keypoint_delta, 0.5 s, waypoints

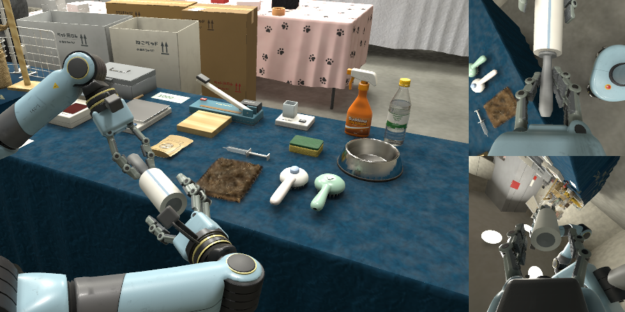R -117 440 632, -52 -1 85, -67 62 -40, 75. L -184 441 742, 48 80 -36, -82 27 -51, 20. Camera 646, 0 48 88, 100 0 0

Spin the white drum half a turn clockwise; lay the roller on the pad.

R491500517492507495507493504 L500500500517494510484505489
